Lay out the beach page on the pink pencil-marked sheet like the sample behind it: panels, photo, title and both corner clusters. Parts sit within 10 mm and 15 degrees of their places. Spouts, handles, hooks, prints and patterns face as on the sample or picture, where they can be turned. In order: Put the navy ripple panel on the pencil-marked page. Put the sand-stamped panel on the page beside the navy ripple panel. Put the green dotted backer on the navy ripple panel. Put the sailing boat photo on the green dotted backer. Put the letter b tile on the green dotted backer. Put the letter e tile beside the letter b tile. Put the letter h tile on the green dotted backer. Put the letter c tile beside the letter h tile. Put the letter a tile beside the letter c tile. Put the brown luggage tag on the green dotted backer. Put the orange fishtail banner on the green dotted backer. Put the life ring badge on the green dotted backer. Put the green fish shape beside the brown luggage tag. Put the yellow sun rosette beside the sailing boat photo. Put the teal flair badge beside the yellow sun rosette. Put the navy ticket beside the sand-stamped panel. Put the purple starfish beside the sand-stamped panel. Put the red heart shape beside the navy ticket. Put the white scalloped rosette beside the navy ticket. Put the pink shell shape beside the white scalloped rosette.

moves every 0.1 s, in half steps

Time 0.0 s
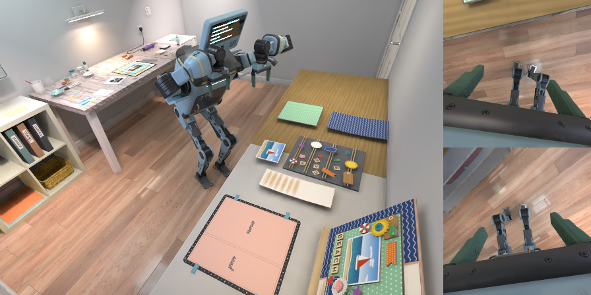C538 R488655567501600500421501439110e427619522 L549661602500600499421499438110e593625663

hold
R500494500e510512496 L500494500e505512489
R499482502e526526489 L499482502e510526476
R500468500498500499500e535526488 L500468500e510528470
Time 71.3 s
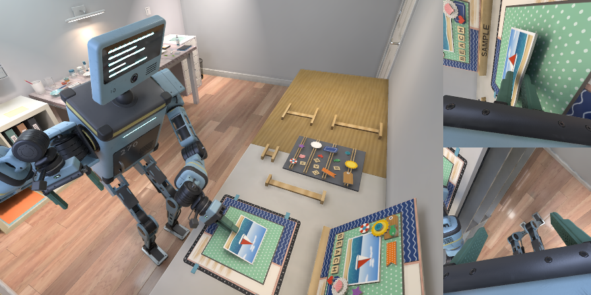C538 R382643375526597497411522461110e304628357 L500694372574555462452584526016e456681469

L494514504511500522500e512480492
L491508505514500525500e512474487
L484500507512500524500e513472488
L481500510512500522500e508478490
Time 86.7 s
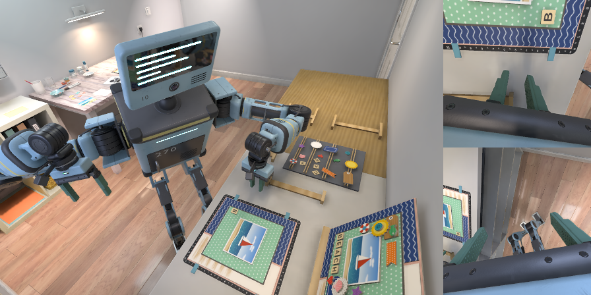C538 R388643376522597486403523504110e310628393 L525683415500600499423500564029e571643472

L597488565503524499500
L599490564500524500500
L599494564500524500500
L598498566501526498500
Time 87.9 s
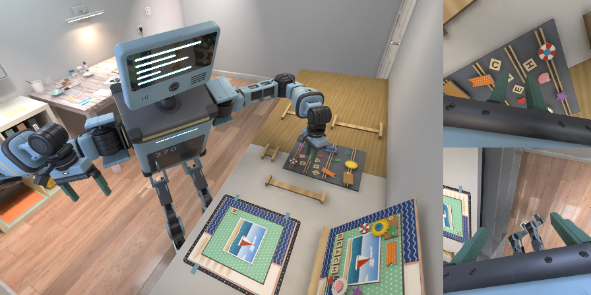C538 R388643376522597486403523504110e310628393 L589685457499600499467500595029e568632530

L581520555501522498500
L561516540501516498500
L540510525500510500500
L519504512
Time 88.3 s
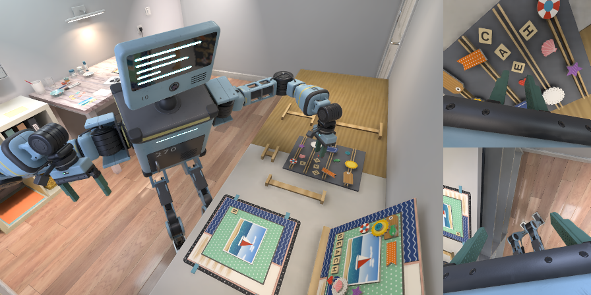C538 R388643376522597486403522504110e310628393 L601688465499600500478500597029e566631534

hold
hold
hold
hold
L501512498500502500500
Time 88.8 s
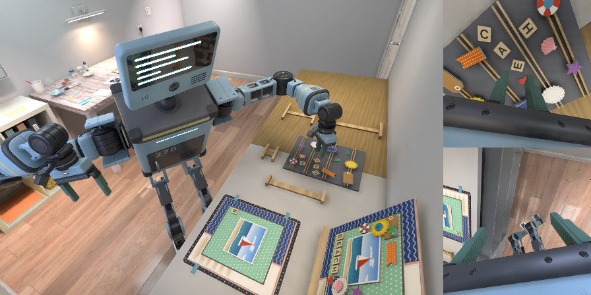C538 R388643376522597486403522504110e310628393 L601688465500600500478500597029e566631534

L500524500
L498532499501502498500
L500534500
L500528500
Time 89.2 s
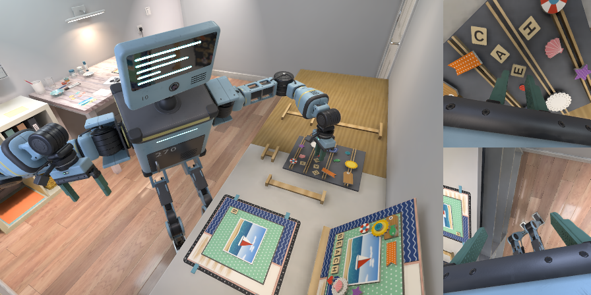C538 R388643376522597486403522504110e310628393 L601695465501600500479500598029e566631533

L500522500
L500518500
L500514500
L500508500
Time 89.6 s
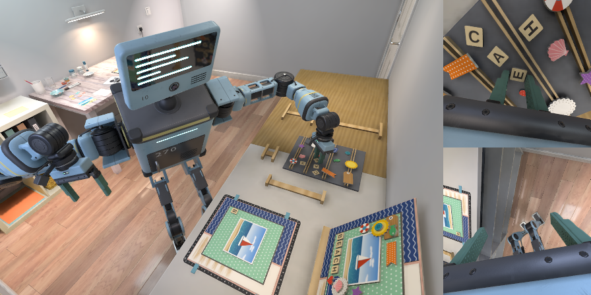C538 R388643376522597486403522504110e310628393 L601699465501600500479500598029e567632533

hold
hold
L500500500500500500490
hold
hold
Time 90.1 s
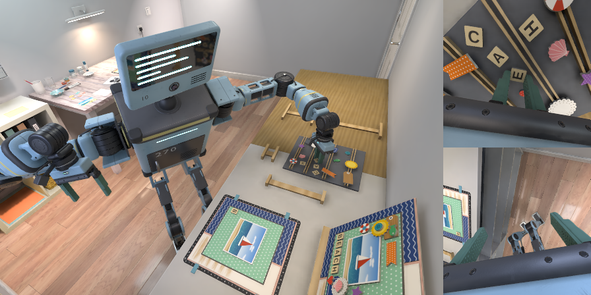C538 R388643376522597486403522504110e310628393 L601699465501600500479500598024e567632533

hold
hold
L500500500500500500494
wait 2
L500482500
L496464498
L481448488500496500500
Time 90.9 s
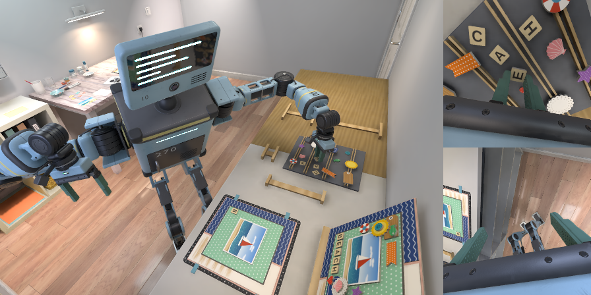C538 R388643376522597486403522504110e310628393 L601695465501600500479500598024e566631533

L459444473500490500500
L433458451500484500500
L411478438499478502500
L399488431499476502500
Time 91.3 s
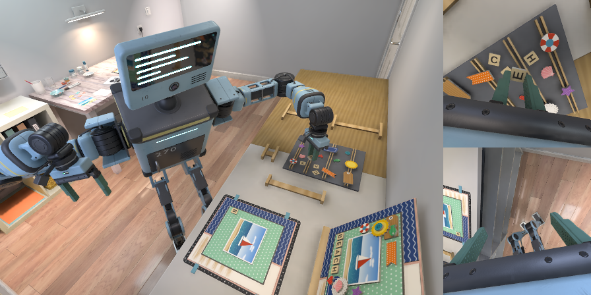C538 R388643376522597486403522504110e310628393 L587686455501600500468501595024e568632530

L397490430500476500500
L397492430500476500500
L398494428499474502500e523524423
L399496431499474502500
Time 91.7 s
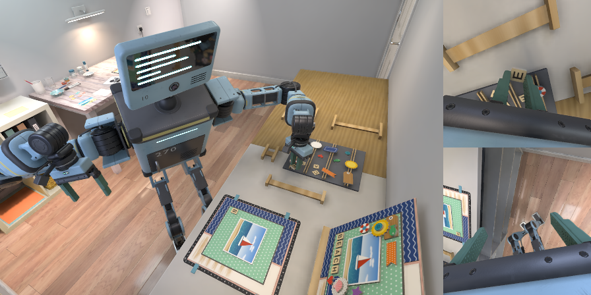C538 R388643376522597486403522504110e310628393 L565685440501600500451501587024e573638517

L399496431499476502500
L399500431500476500500
L399500429500474500500
L397502430499474502500e493522380
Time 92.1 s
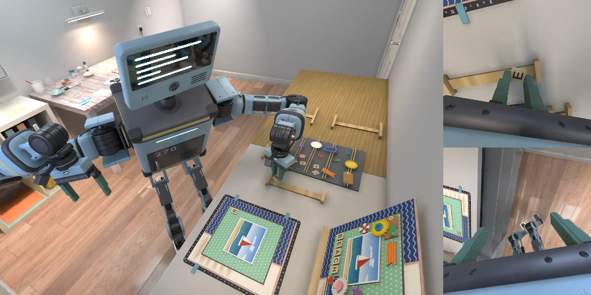C538 R388643376522597486403522504110e310628393 L543684425501600500436501577024e575644494

L399504431499474502500e484518381
L400506431500474500500e474516379
L397508430499476502500e466500382
L399510431499476502500e456494385
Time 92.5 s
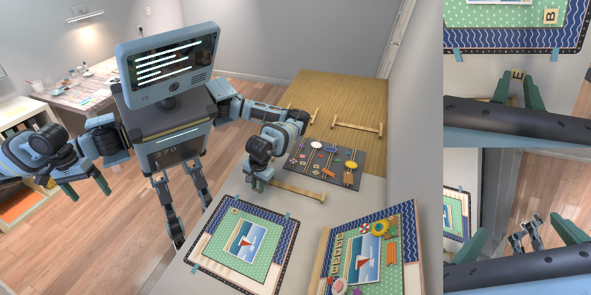C538 R388643376522597486403522504110e310628393 L521685410500600500423500564024e569647468

L400512431500476500500e448502390
L403516435500476500500e443514401
L414520441497478501500e443514418
L442534461499486502500
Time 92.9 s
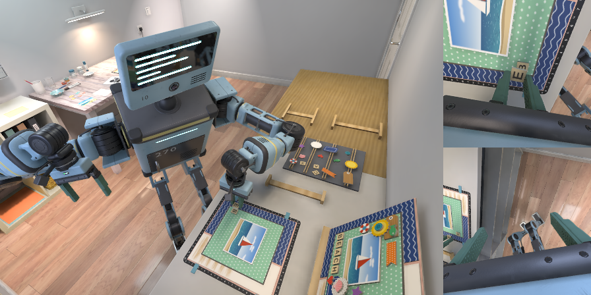C538 R388643376522597486403522504110e310628393 L502688397500600500414500551024e557648446

L473546481499494502500
L494542493
L498528499
L500518500
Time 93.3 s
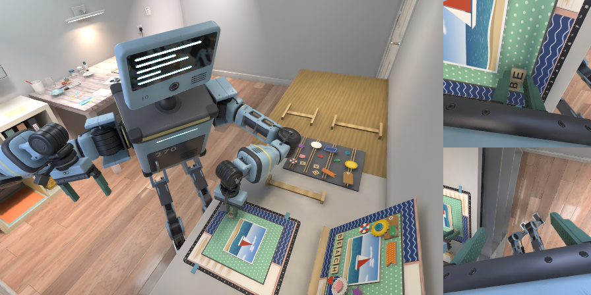C538 R388643376522597486403522504110e310628393 L497697393499600500412500547024e554653444

L500516500
L502510501
hold
hold
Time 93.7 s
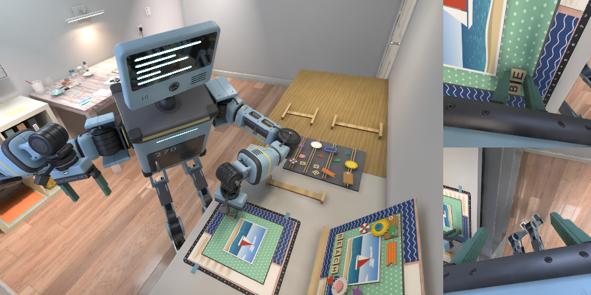C538 R388643376522597486403522504110e310628393 L497699393499600500412500547024e554654444

hold
L500500500500500500510
L500500500500500500506
hold
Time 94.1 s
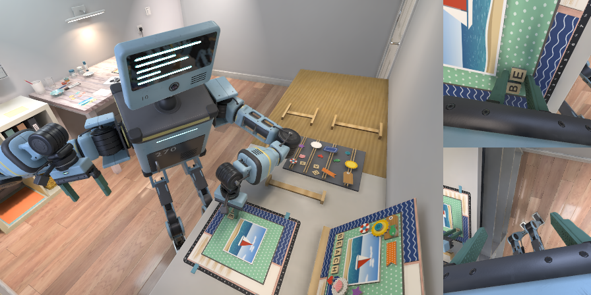C538 R388643376522597486403522504110e310628393 L497699393499600500412500547030e554654444

hold
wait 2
L500484500
L502464501
L513446510500506500500
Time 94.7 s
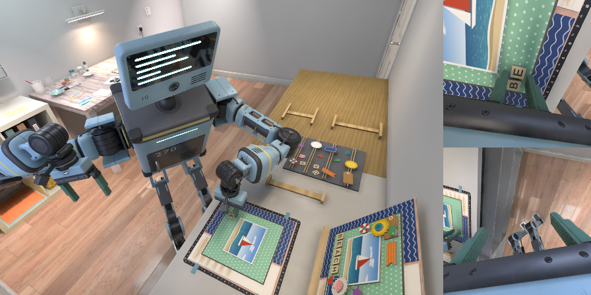C538 R388643376522597486403522504110e310628393 L497695393499600500412500547030e555652444

L531440524500514500506
L561450542501528498500
L582468559501538498500
L593476568500544500500e561478600
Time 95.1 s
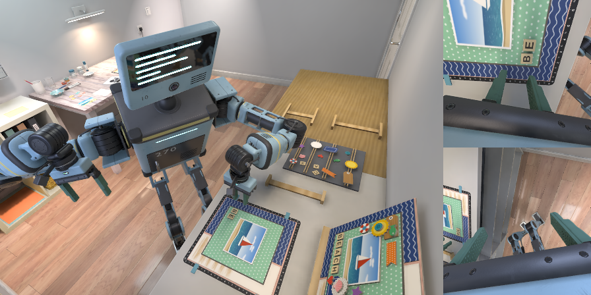C538 R388643376522597486403523504110e310628393 L509685402500600499422500563036e563647454

L596480572500546500500e556478611
L594484571500546500500e543482612
L594488573502546501500e534484618
L594494573503546499500e526484621
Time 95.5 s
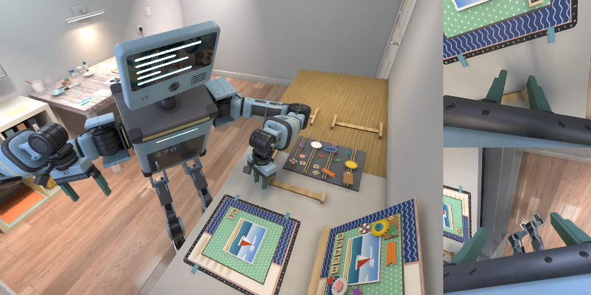C538 R388643376522597486403523504110e310628393 L529681417499600499448500585036e573642479

L593498574501546498500e515484623
L591500574500546500500e505482625
L593502574500546500500
L592508576501546498500
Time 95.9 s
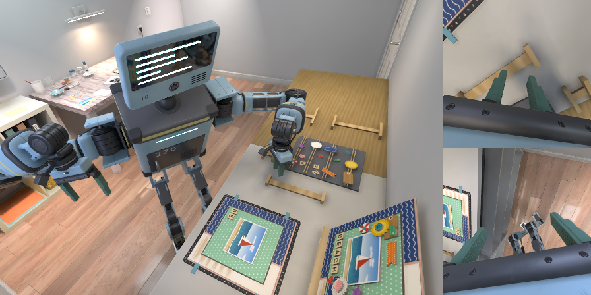C538 R388643376522597486403523504110e310628393 L550681433500600499480501598036e575638506

L590512576501546498500
L590516576500548500500
L588518575500546500500
L581520572501542498500
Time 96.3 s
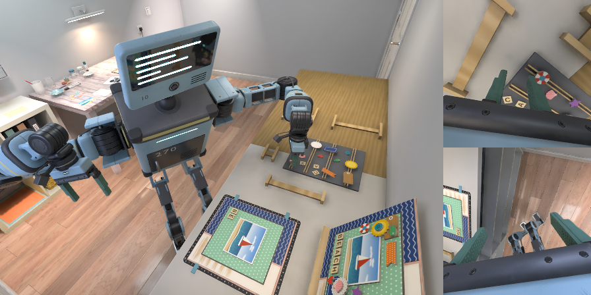C538 R388643376522597486403523504110e310628393 L569684450500600499514501599036e569633528

L572520566501538498500
L552516547500530500500
L532510528500518500500
L516506513501508498500
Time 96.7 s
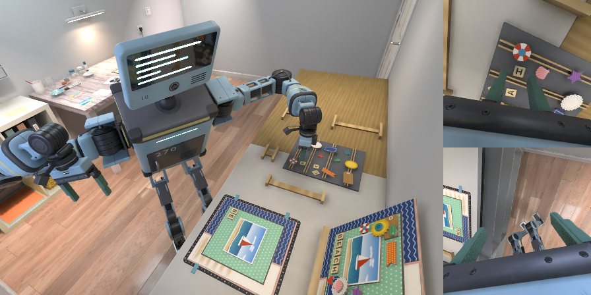C538 R388643376522597486403522504110e310628393 L581688461500600499535501594036e565630536

hold
L500500500
hold
hold
L500510500500502500500
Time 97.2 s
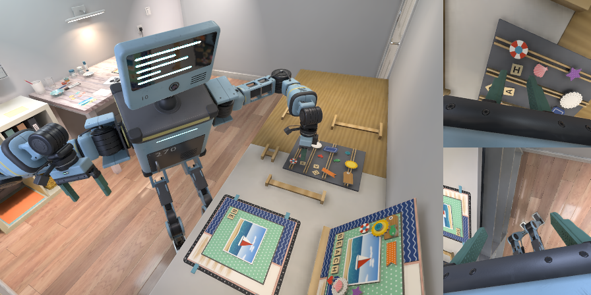C538 R388643376522597486403522504110e310628393 L582688461501600499536500593036e564630537

L500522500
L501532498
L501536498
L498530499
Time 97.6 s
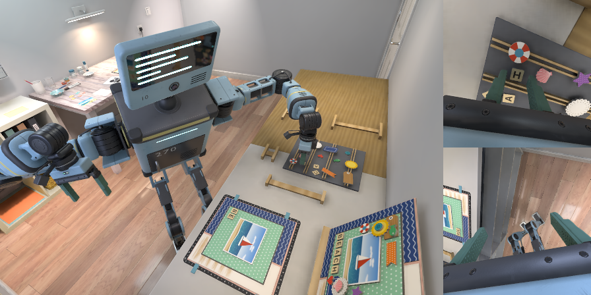C538 R388643376522597486403522504110e310628393 L582695461500600500536500593036e565630536

L500522500
L500518500
L500516500
hold
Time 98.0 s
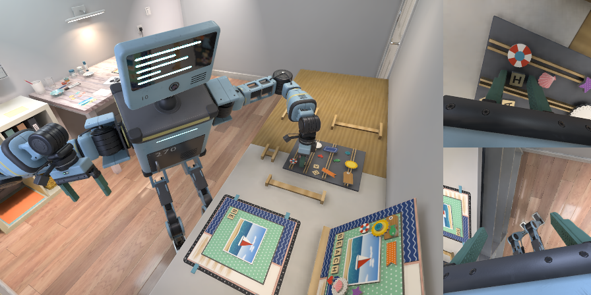C538 R388643376522597486403522504110e310628393 L582699461501600500536500593036e565630536

hold
L500500500500500500481
hold
hold
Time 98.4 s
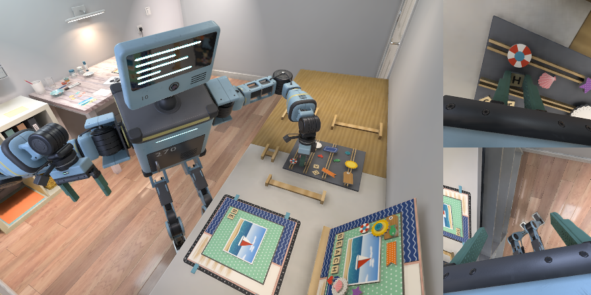C538 R388643376522597486403522504110e310628393 L582699461501600500536500593022e565630536

hold
hold
L500500500500500500494
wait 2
L500482500
L497462497500498500500
L483448484500484500500
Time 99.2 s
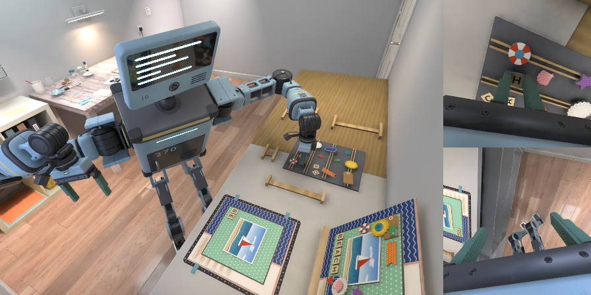C538 R388643376522597486403522504110e310628393 L581695461501600499536500593022e565630536

L465446469500468500500
L446460448500450500500
L428478432499434502500
L422490425501428503500
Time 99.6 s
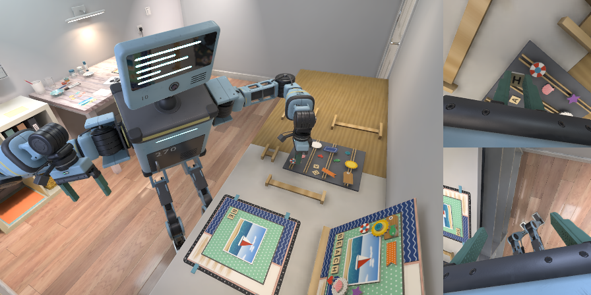C538 R388643376522597486403522504110e310628393 L570686451501600499501501600022e569633528

L421492425502426501500e531526413
L419492424500424500500
L420492426498424499500
L420496426499424502500
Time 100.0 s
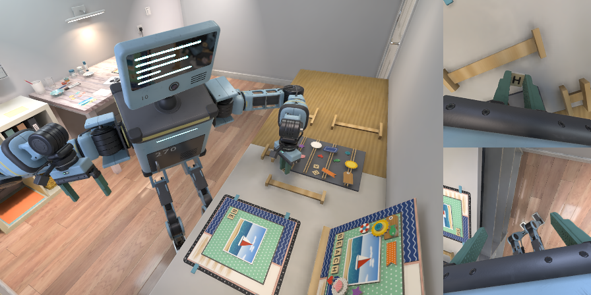C538 R388643376522597486403522504110e310628393 L553685434500600500449501586022e574639508

L419496424500422500500
L416498420500422500500e497518380
L413498417499418502500e486514375
L411500416499414502500e475514375
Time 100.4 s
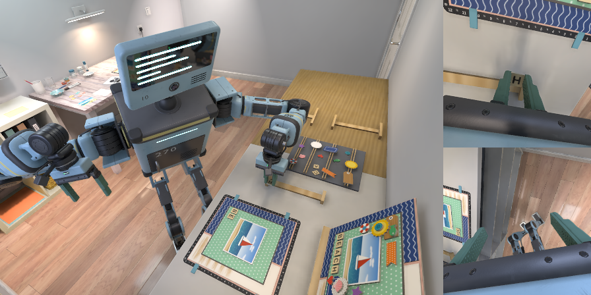C538 R388643376522597486403522504110e310628393 L535684417500600500410500543022e574643482

L408504413500414500500e466512376
L408504413500414500500
L406506412498412499500e445506385
L405508414498412499500e442490394
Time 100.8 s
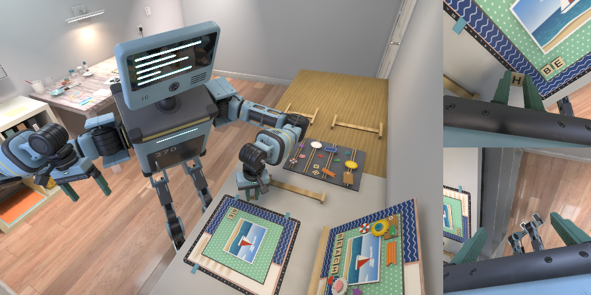C538 R388643376522597486403522504110e310628393 L515685398500600500402500481022e564645455

L408510413497412501500e433486399
L410510414499414502500
L415514418499420502500
L424518428498428499500
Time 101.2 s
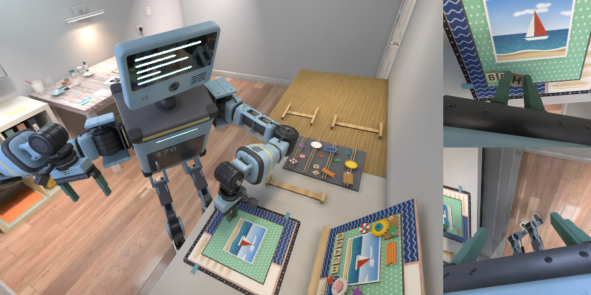C538 R388643376522597486403522504110e310628393 L495687380500600501432500427022e548644435

L447532450498450499500
L472546473497472501500
L491544490499488502500
L499532497
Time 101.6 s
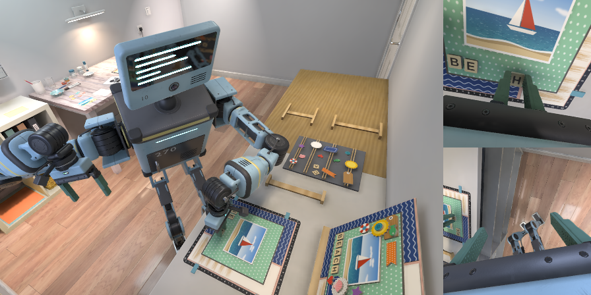C538 R388643376522597486403522504110e310628393 L487695373500600500453500412022e539649429

L500522500
L500518500e503502503
hold
hold
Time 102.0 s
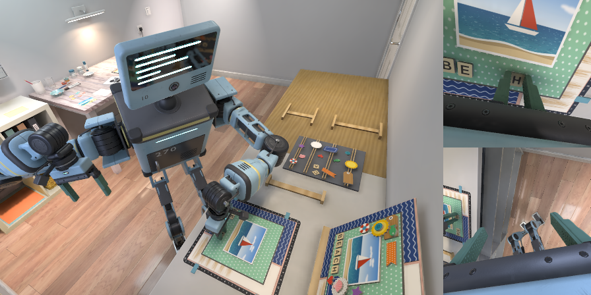C538 R388643376522597486403522504110e310628393 L487699373500600500453500412022e539650429

hold
L500500500500500500510
L500500500500500500506
hold
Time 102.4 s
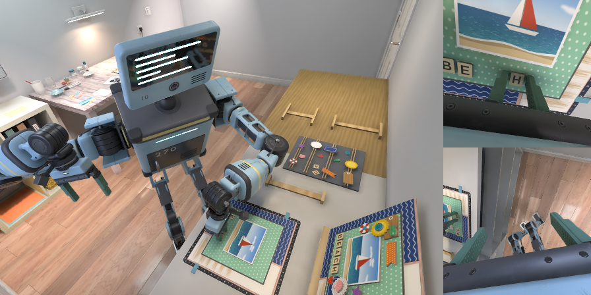C538 R388643376522597486403522504110e310628393 L487699373500600500453500412027e539650429

hold
hold
hold
L500484500
L504464502500502500500
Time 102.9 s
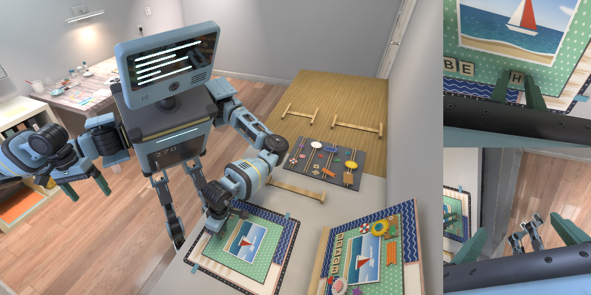C538 R388643376522597486403522504110e310628393 L487696373500600500453500412028e539649429

L519446512500510500500
L539442527500524500503
L566452544500542500500
L587470561500556500500
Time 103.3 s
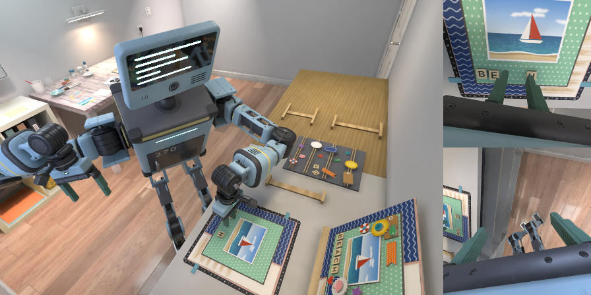C538 R388643376522597486403523504110e310628393 L498686380500600500434499425031e547644434

L601478569500564500500e581484583
L602484572500566500500e575484591
L601486571500566500500e567488596
L603488570501566498500e557492599
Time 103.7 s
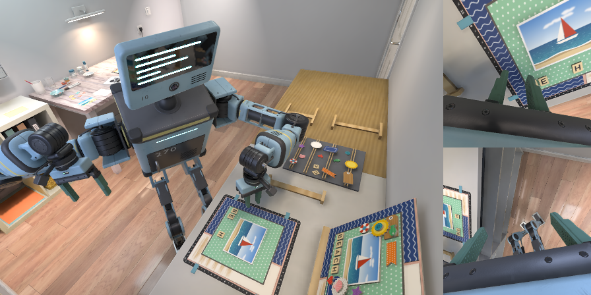C538 R388643376522597486403523504110e310628393 L520682395499600499406499465031e564642454

L603492570503566499500e549492602
L603494570503568499500e542492608
L602498572500568500500e534492609
L602502572500568500500e526492612
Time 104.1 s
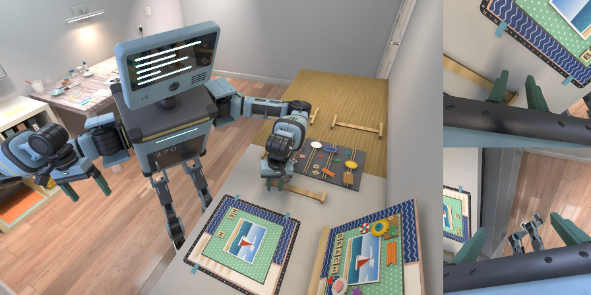C538 R388643376522597486403522504110e310628393 L542681410499600499401500514031e573640477

L603504570501568498500
L604506568501568498500
L601510569500566500500
L601512569500566500500
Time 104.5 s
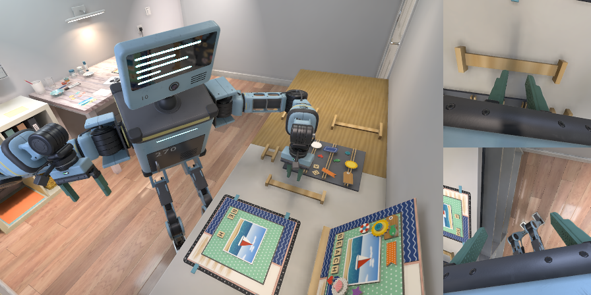C538 R388643376522597486403523504110e310628393 L564683426499600499419500559031e575639499

L601516569501568498500
L601518569501566498500
L593520564501562498500
L581520555500554500500
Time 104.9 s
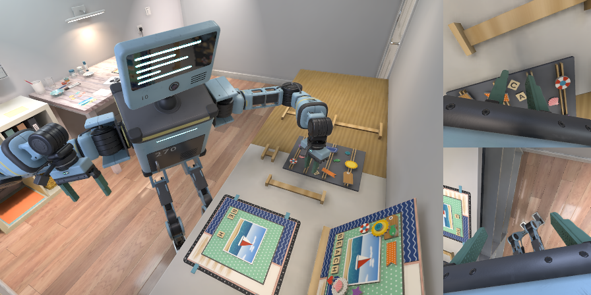C538 R388643376522597486403523504110e310628393 L585687440500600499455500589031e573637515

L560514539500540500500
L537508526501526498500
L517504511
L505502504500504500500
